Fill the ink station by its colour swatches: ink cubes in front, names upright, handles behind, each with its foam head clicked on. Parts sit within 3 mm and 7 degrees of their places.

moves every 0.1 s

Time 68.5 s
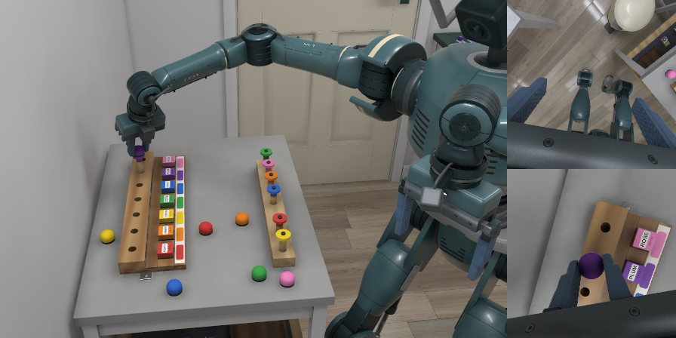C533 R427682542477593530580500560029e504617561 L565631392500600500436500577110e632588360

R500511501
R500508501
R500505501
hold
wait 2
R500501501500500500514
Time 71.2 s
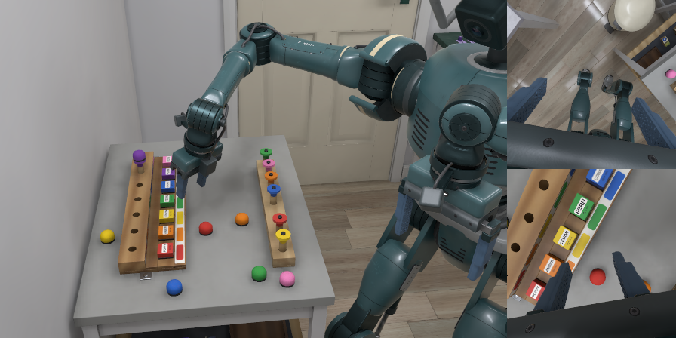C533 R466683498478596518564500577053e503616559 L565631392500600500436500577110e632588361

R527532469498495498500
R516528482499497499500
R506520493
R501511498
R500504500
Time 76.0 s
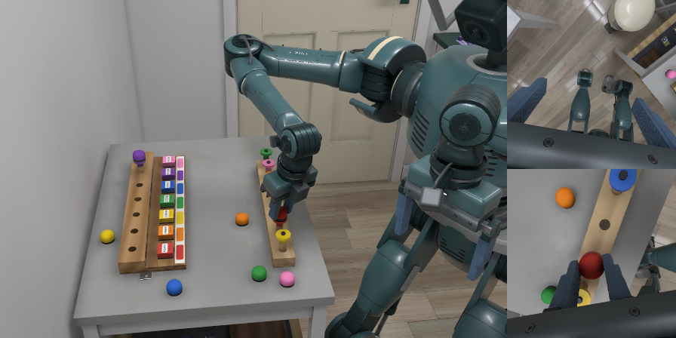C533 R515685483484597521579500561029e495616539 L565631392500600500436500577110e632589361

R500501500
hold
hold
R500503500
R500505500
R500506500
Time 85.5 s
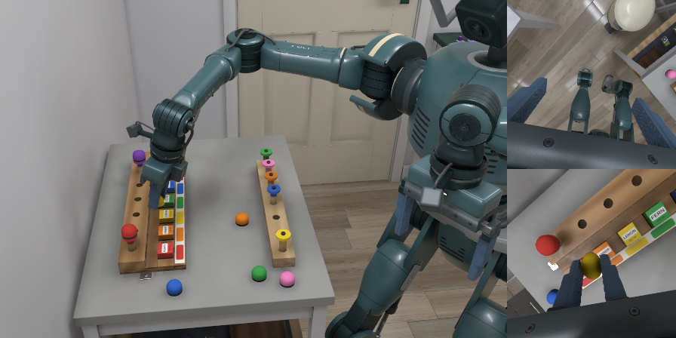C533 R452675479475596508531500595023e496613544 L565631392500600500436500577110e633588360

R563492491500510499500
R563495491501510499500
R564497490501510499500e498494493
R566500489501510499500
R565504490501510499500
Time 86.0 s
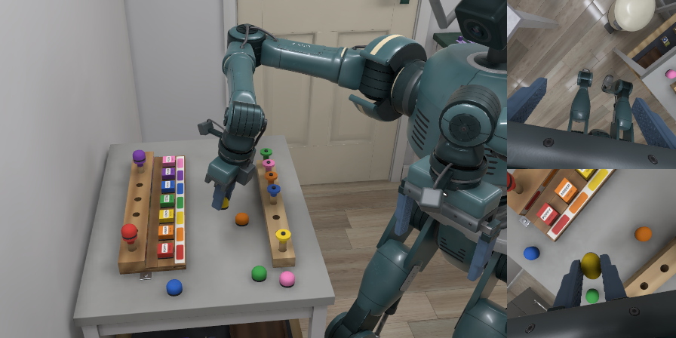C533 R487672474476596512548501588023e496611542 L565632392500600500436500577110e632588361

R563507491500510499500
R559512491500509499500
R552515492500508499500
R534517495500505499500
R516516497500503499500
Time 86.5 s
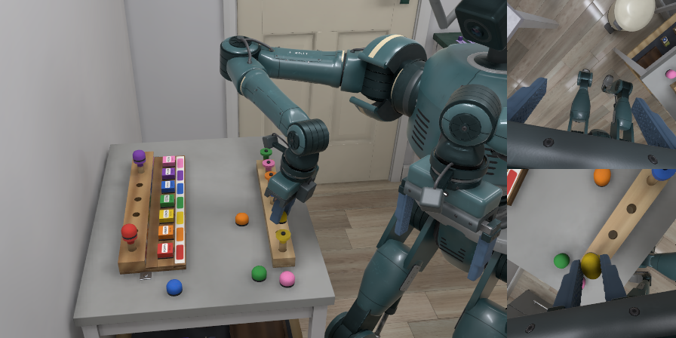C533 R515678470479597515561501579023e493613528 L565631392500600500436500577110e632588361

R505510499
hold
hold
hold
R499502498
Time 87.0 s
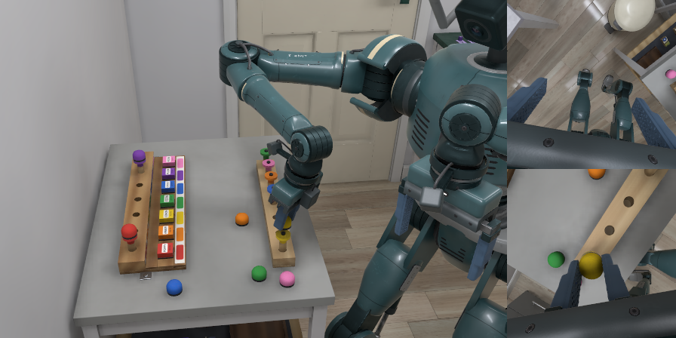C533 R517681470480597515562500579028e493615527 L565631392500600500436500577110e632588361

R499504496
R500507497
R500509498
R500509499
R500507500e500499498
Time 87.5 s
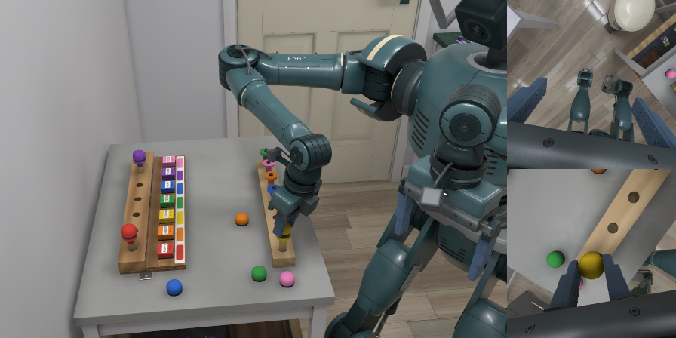C533 R516685468480597516562500579029e492617525 L565631392500600500436500577110e633588361

R500504500e500498499
hold
hold
hold
R500503500
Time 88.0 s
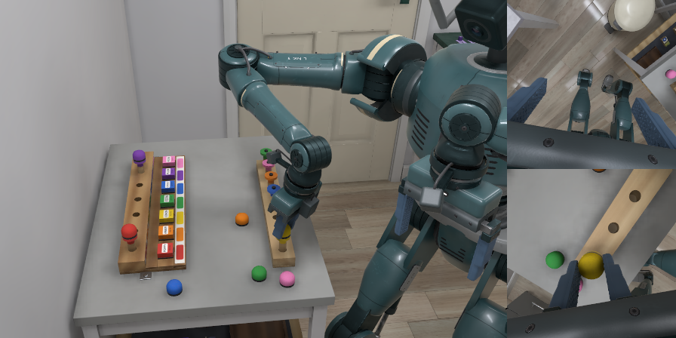C533 R516686468480597515562500579030e492616525 L565631392500600500436500577110e633588361

R500504500
R500506501
R501507501
hold
R500506501
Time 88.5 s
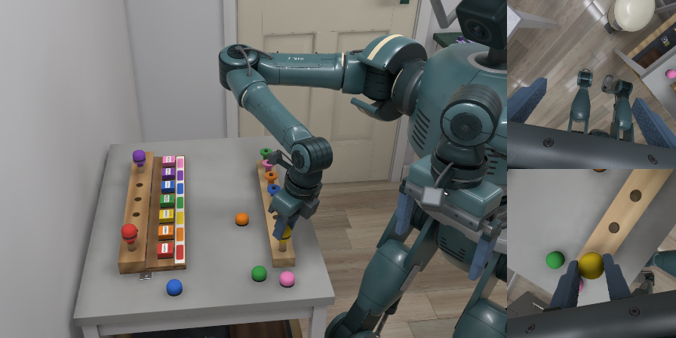C533 R516686468479597515562501579030e492616524 L566631392500600500436500577110e632588361

R500501501
R500495501
R501490501
R501487500
R500491500
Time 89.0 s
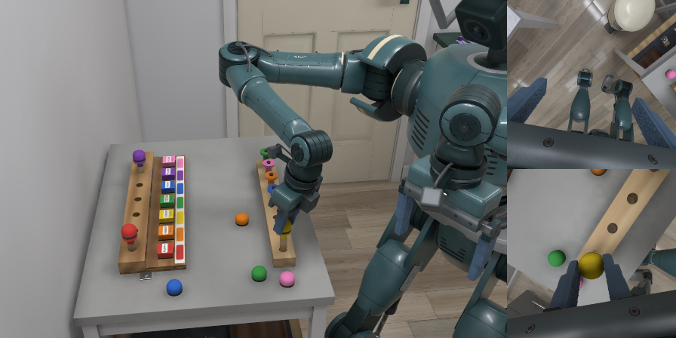C533 R517682468480597515562500579030e492615525 L565631392500600500436500577110e632588361

hold
hold
hold
R500492500
R498483501
R486478505500502500500
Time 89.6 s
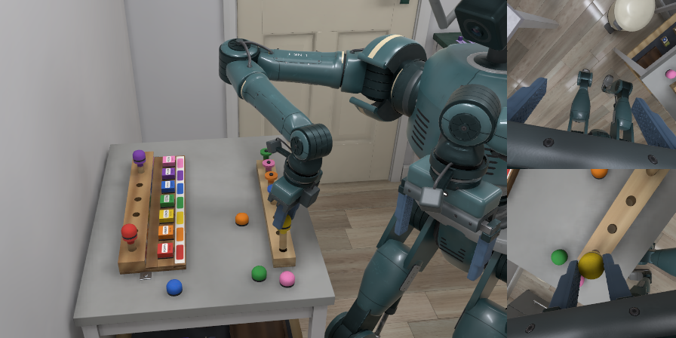C533 R516678468480597515562500579030e493613526 L565631392500600500436500577110e632588361

R472476510501505500500
R457479515500508500500
R446484518500509500500
R441489520500510500500e508497530
R441493520500511501500
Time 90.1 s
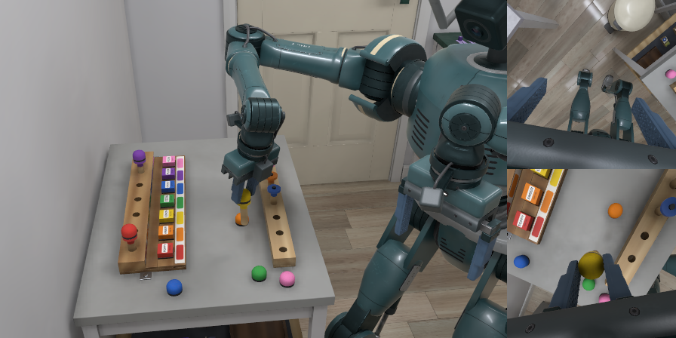C533 R492668477483597519573499569030e496610542 L565632392500600500436500577110e632589361

R441495520500511501500
R440497520500510501500
R440500520500510501500
R439502519500510501500
R440504519500510501500
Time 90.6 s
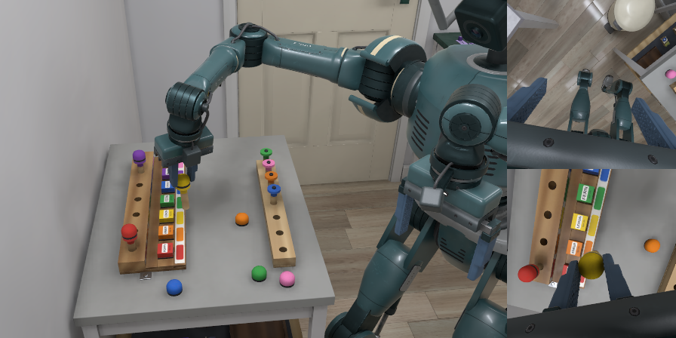C533 R462667487486597522584500554030e497612545 L565631392500600500436500577110e632589361

R441506518500510501500e494498482
R445511518500510501500
R452515515500508501500
R469518509500505501500
R485516503
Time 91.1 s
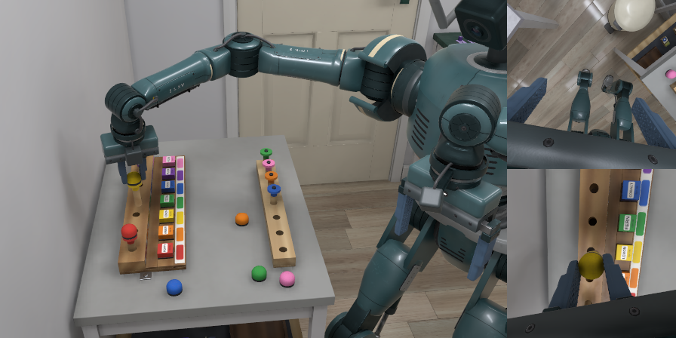C533 R433672497491597524592499539030e494613535 L565632392500600500436500577110e633588361

R495510500
R499503499500500500500
hold
hold
hold
hold
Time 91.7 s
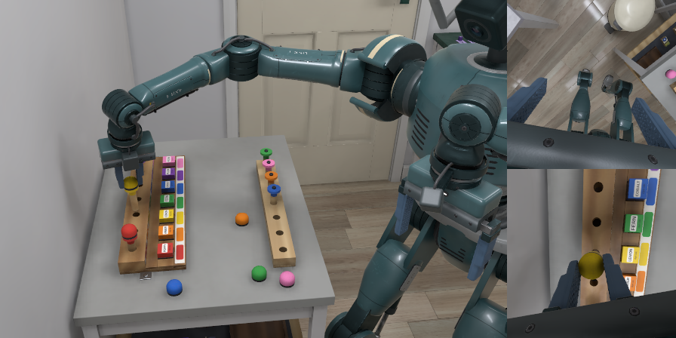C533 R431676498490597524593500538030e493614534 L565631392500600500436500577110e633588361

R500501498
hold
hold
hold
R500503501
R500506501
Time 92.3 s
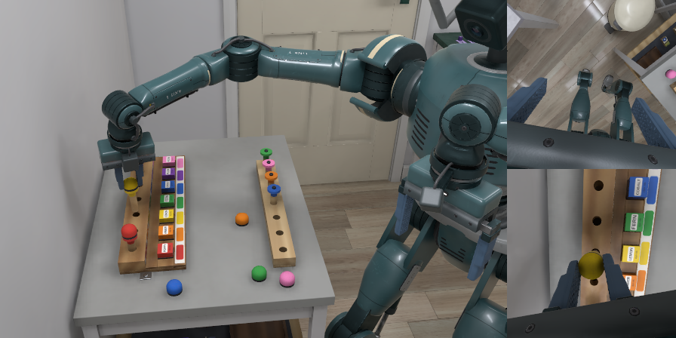C533 R431676497490597524593500538030e493615533 L565631392500600500436500577110e632588361

R500511500
R500514500
R500514501
R501513501
R501511501
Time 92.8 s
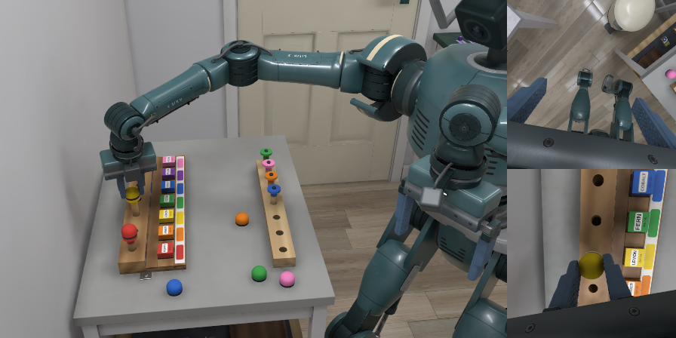C533 R431683498490597524592500538030e493617533 L565631392500600500436500577110e632588361

R501509501
hold
hold
hold
R501500501501501500513
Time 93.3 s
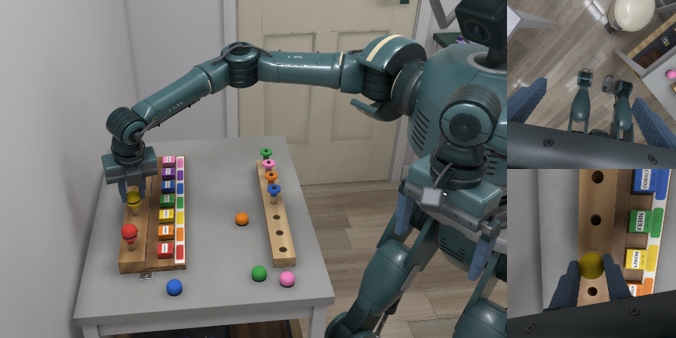C533 R432685498490597523592501538030e493618533 L565631392500600500436500577110e633588361

hold
R500499500500500500500
hold
hold
hold
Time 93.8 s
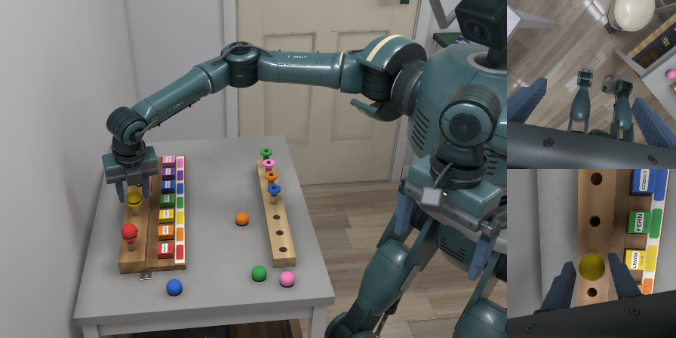C533 R432685498490597524593500537043e493618533 L565631392500600500436500577110e632588361

R500493500
R501486500500500500510
R507482500500501500500
R516482501499504499500
R532486502498508499500
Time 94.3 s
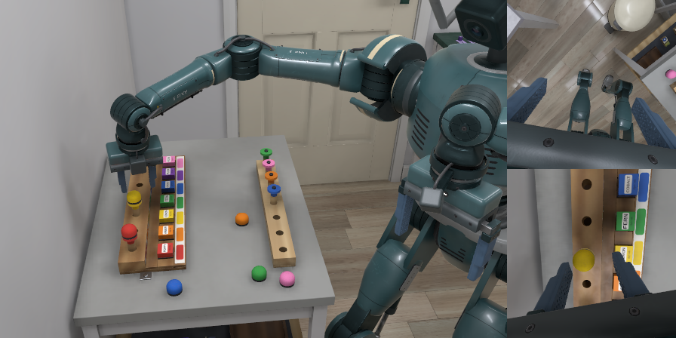C533 R437677498491597523594501533053e494615537 L565631392500600500436500577110e632588361

R547492503498511499500
R556498503498513499500
R558502503497514498500
R560507503497515498500
R559511503497515499500
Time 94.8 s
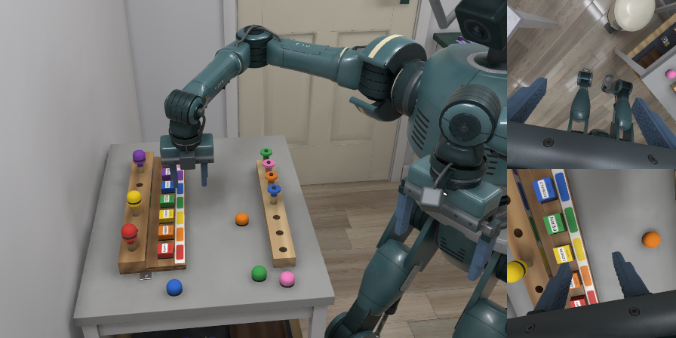C533 R468678499497598519600501509053e501616555 L565631392500600500436500577110e632588361

R558515503497515499500
R556520502497514499500
R547527502497511499500
R537532502498509499500
R521527501499506499500
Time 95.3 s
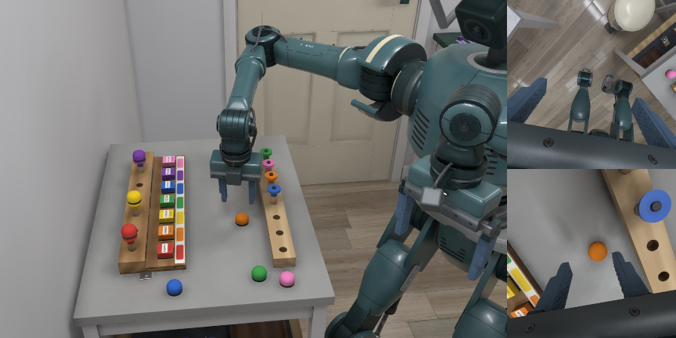C533 R493691501501599514599501488053e507619565 L565631392500600500436500577110e632588361

R508519500
R502511500
hold
hold
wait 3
R499499500
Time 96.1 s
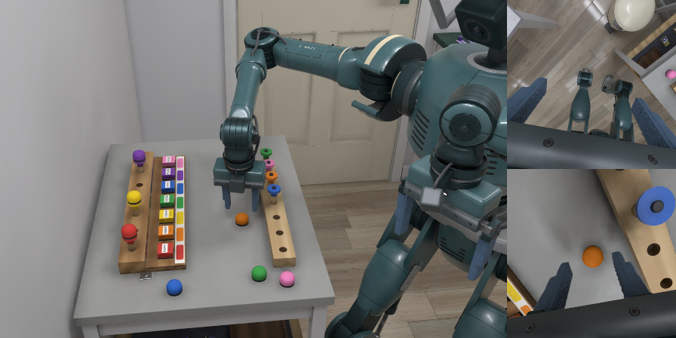C533 R494695501502599514599500487053e507620565 L565631392500600500436500577110e632588361

hold
hold
hold
R501504500
R501509499e497498498
R501516499
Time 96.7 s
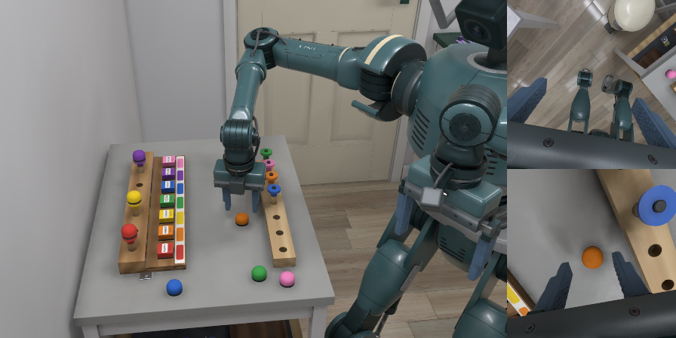C533 R494696501502599514599500487053e506620564 L565631392500600500436500577110e632588361

R500520500500500500491
R500518501
R500511500
R500505499
hold
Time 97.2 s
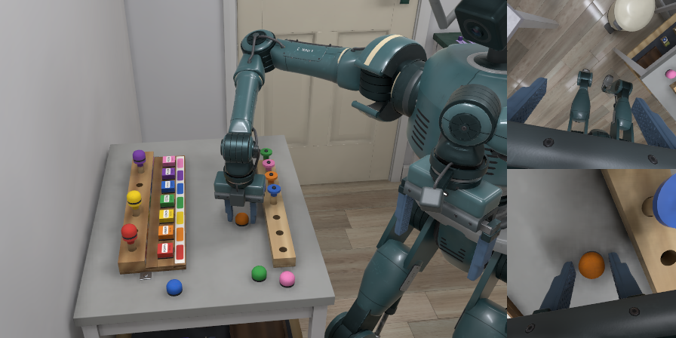C533 R494704500502599514599500487044e505622562 L565631392500600500436500577110e632588361

hold
R500500501500500500476
hold
hold
hold
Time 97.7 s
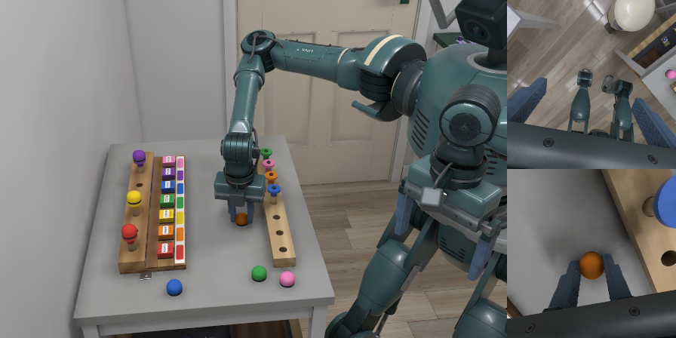C533 R494704501502599514599500487028e505622562 L565631392500600500436500577110e632588361

hold
hold
hold
R500491500
R501480502500501500500
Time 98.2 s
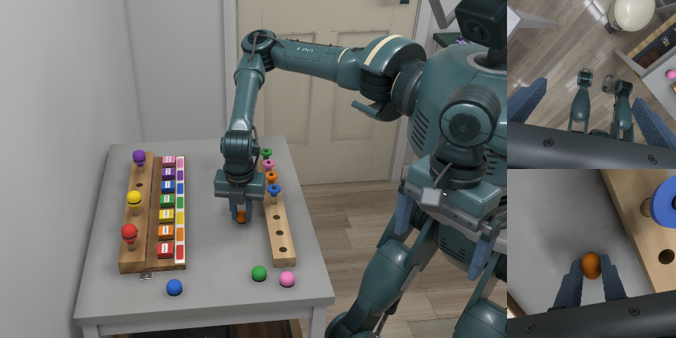C533 R494702501502599514599500487023e505621563 L565631392500600500436500577110e632588361

R507466509500503500500
R514456519500506500500
R523457531500509500500
R530465540500512499500
R531478542501513499500
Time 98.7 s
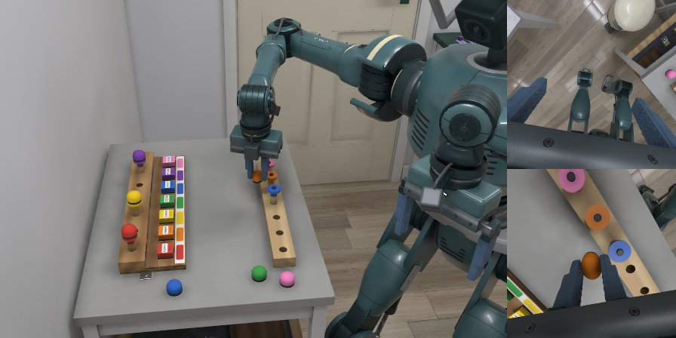C533 R505681515504599512596500471023e520619579 L565631392500600500436500577110e632588361

R528490539501512499500e547507531
R519501526501508499500
R509507512
R503506504501501500500
hold
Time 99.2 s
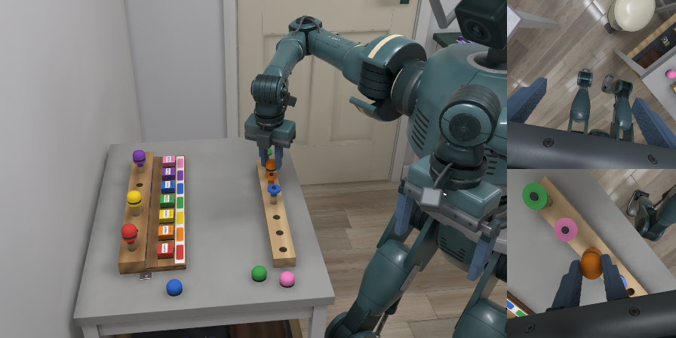C533 R512681525505599513592500461026e535621588 L565632392500600500436500577110e633588361

hold
hold
R500503499
R499505499
R499508499
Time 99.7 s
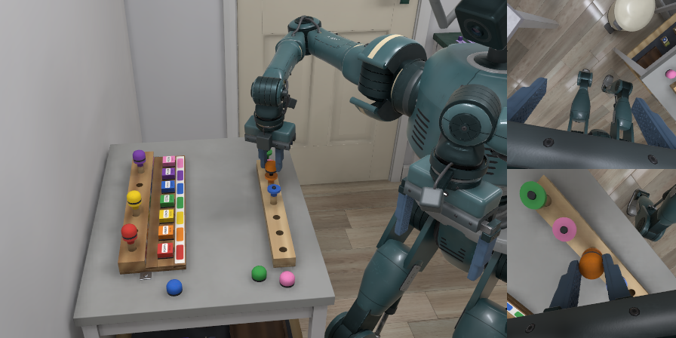C533 R511683525505599513592500461029e534621588 L565631392500600500436500577110e633588361

R499509500
R500508500
R500506500
R500503500
hold
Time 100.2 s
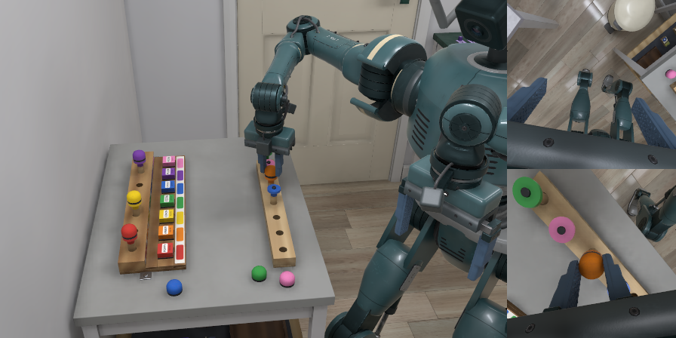C533 R511686525505599513592500462029e533621588 L565631392500600500436500577110e633588361

R500501500
hold
R500502500
R500503500
R500505500
R499506501
R499508501
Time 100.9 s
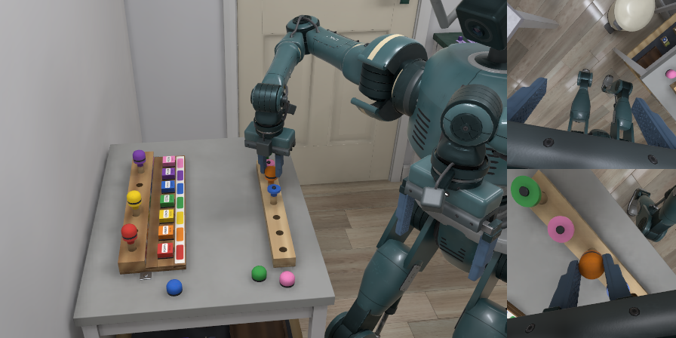C533 R511686524505599513592500462029e533620588 L566631392500600500436500577110e632588361

hold
R500507501
R500502501
R500496502
R500491501
R500487500
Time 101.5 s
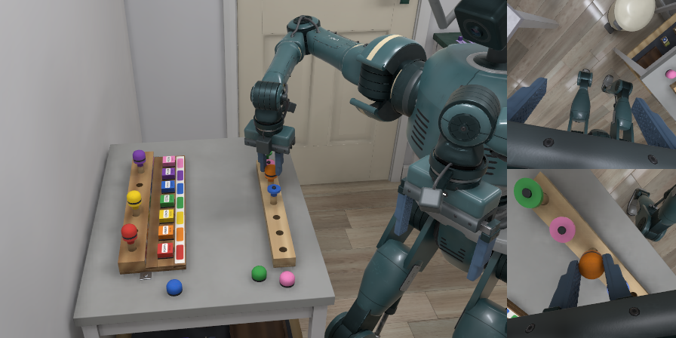C533 R511684525505599513592500462029e534621588 L565632392500600500436500577110e632588361

R500491500500500500500
hold
hold
hold
R500492500
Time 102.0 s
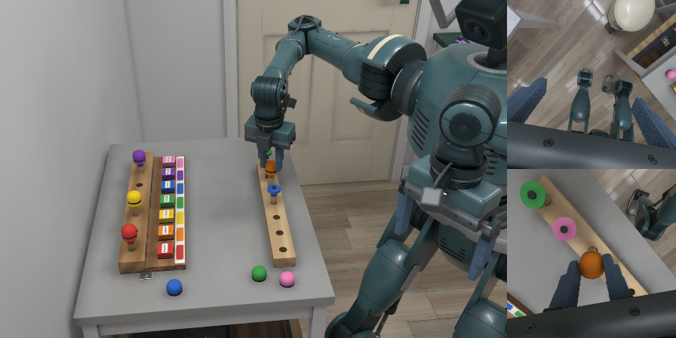C533 R511682525505599513592500461029e534621588 L565631392500600500436500577110e632588361

R498483499
R487478493500498500500
R474476486500495500500
R461479479500492500500
R451484473500490500500
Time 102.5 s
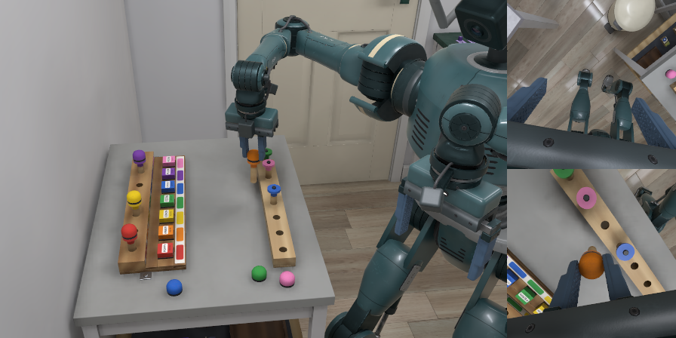C533 R498670517504599513595500470029e525619582 L565631392500600500436500577110e632588361

R447489471500490500500
R446492471500489500500
R445495471499489501500e469492462
R444498470499489501500e471490460
R444499470499489501500
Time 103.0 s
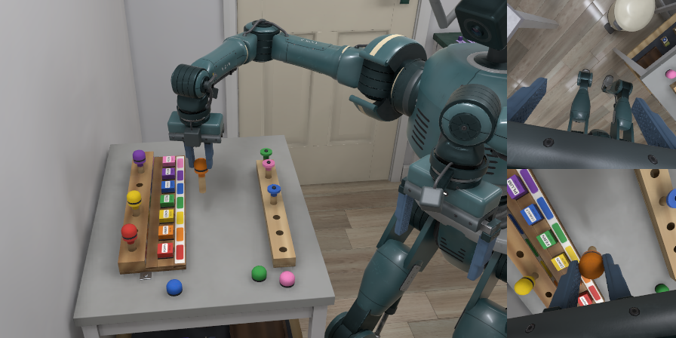C533 R471667503503599514599499488029e505615562 L565631392500600500436500577110e632588361

R444501470500489501500
R445504471500490502500
R446507472500490502500
R448512473499490501500
R456516477499491501500
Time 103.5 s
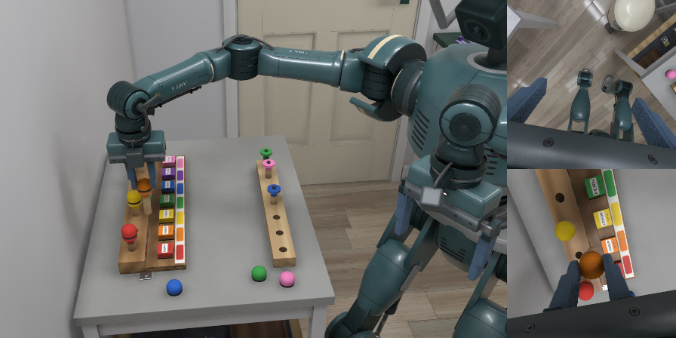C533 R439671486500599513600499509029e494614534 L565631392500600500436500577110e632588361

R471517486500494502500
R486516494
R495510500
R498504501
hold
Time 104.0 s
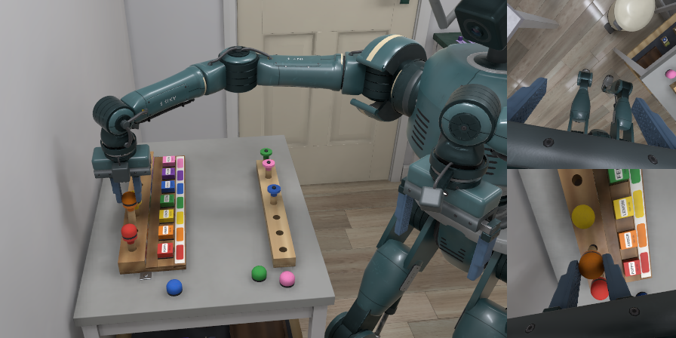C533 R434676483498599514599500513029e492617524 L565631392500600500436500577110e632588361

hold
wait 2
R500503500
R501507499
R501511499
R500514499
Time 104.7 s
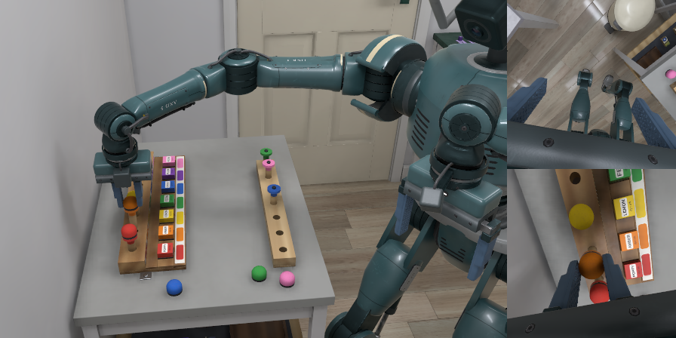C533 R434680483498599514599500512029e492618524 L565631392500600500436500577110e632588361

R499515500
R499515501
R499512501
R499508501
R499504501
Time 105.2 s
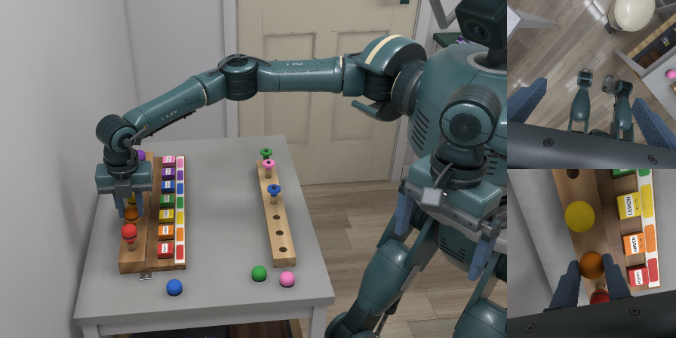C533 R434686483498599514599500513029e492621523 L565631392500600500436500577110e633588361

hold
hold
R499501501500500500514
R499500501
hold
hold
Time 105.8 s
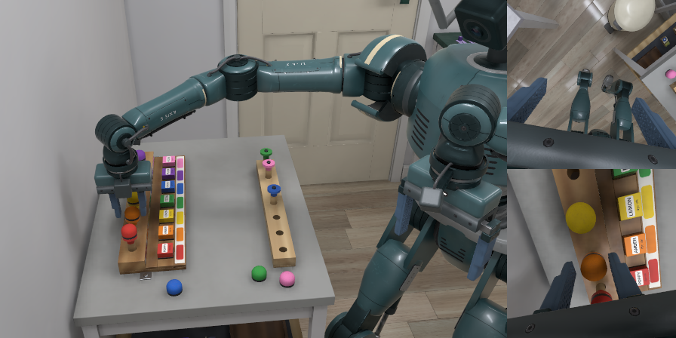C533 R433686483499599513599500513043e492621523 L565631392500600500436500577110e632588361

hold
hold
hold
R500493500
R502485499500500500510
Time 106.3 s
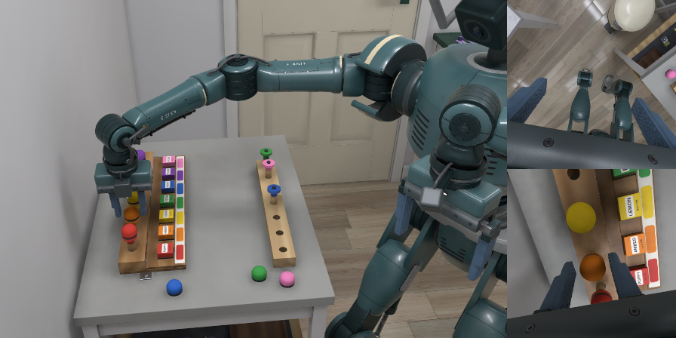C533 R433685483498599514599500513043e492621523 L565631392500600500436500577110e632588361

R508480497
R516480494
R530484488e503488518
R544490483
R552495480501500500500
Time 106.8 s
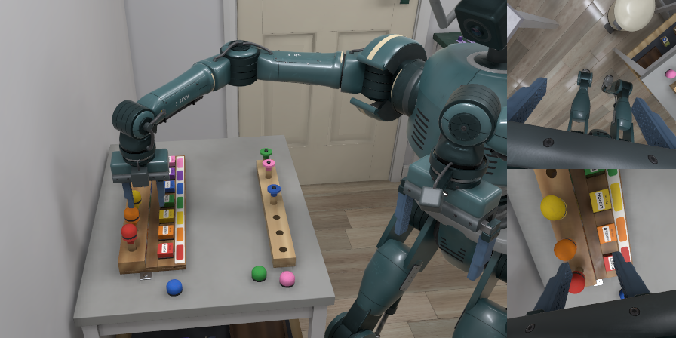C533 R446676478498599513599501513053e493615531 L565631392500600500436500577110e632588361

R555499479
R556503478
R554505479
R555508479
R555512478501500499500
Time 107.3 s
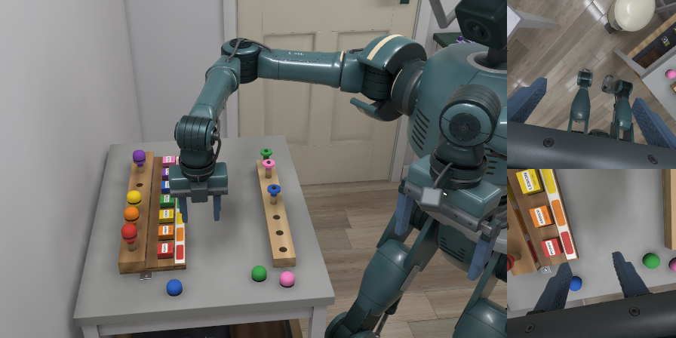C533 R473677467497599513599501513053e493616532 L565631392500600500436500577110e632588361

R553516479
R550520480e497506480
R544526483e498507480
R534530486
R518526492
